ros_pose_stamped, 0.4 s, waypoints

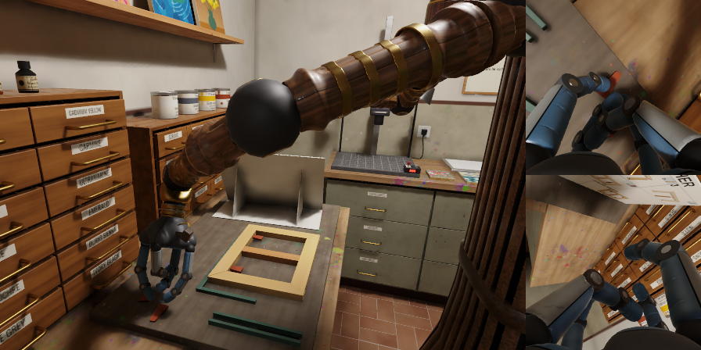R 586 -392 1207, 59 -17 -79, 76 -22 61, 6, tips 0 34 122, 35 0 179, 0 60 179, -35 0 179. L 730 329 930, -3 47 -88, -7 88 47, 0, tips 0 -33 118, 19 0 179, 0 5 157, -20 0 179. Base. Camera 331 886 1423, 26 -92 -29, -96 -28 2
right_pose: {position: {x: 0.5859, y: -0.3921, z: 1.2068}, orientation: {x: 0.757, y: 0.566, z: 0.195, w: 0.260}}
right_gripper: {position: 0.0058}
right_thumb: {thumb_x: 0.0000, thumb_y: 0.0343, thumb_z: 0.1216}
right_index: {index_x: 0.0349, index_y: 0.0001, index_z: 0.1791}
right_middle: {middle_x: 0.0000, middle_y: 0.0597, middle_z: 0.1788}
right_ring: {ring_x: -0.0347, ring_y: 0.0004, ring_z: 0.1786}
left_pose: {position: {x: 0.7305, y: 0.3294, z: 0.9299}, orientation: {x: 0.036, y: -0.970, z: -0.241, w: 0.009}}
left_gripper: {position: 0.0000}
left_thumb: {thumb_x: 0.0000, thumb_y: -0.0331, thumb_z: 0.1178}
left_index: {index_x: 0.0195, index_y: -0.0001, index_z: 0.1788}
left_middle: {middle_x: 0.0000, middle_y: 0.0047, middle_z: 0.1566}
left_ring: {ring_x: -0.0200, ring_y: -0.0001, ring_z: 0.1789}
base: {forward: 0.0000, left: 0.0000, turn_left: 0.000}

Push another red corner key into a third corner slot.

right_pose: {position: {x: 0.5865, y: -0.3920, z: 1.2065}, orientation: {x: 0.757, y: 0.566, z: 0.195, w: 0.260}}
right_gripper: {position: 0.0063}
right_thumb: {thumb_x: 0.0000, thumb_y: 0.0342, thumb_z: 0.1212}
right_index: {index_x: 0.0351, index_y: 0.0009, index_z: 0.1777}
right_middle: {middle_x: 0.0000, middle_y: 0.0597, middle_z: 0.1790}
right_ring: {ring_x: -0.0353, ring_y: 0.0010, ring_z: 0.1785}
left_pose: {position: {x: 0.7309, y: 0.3287, z: 0.9099}, orientation: {x: 0.036, y: -0.970, z: -0.241, w: 0.009}}
left_thumb: {thumb_x: 0.0000, thumb_y: -0.0340, thumb_z: 0.1197}
left_index: {index_x: 0.0196, index_y: -0.0001, index_z: 0.1787}
left_middle: {middle_x: 0.0000, middle_y: 0.0147, middle_z: 0.1490}
left_ring: {ring_x: -0.0199, ring_y: -0.0002, ring_z: 0.1789}
base: {forward: 0.0007, left: 0.0004, turn_left: 0.000}
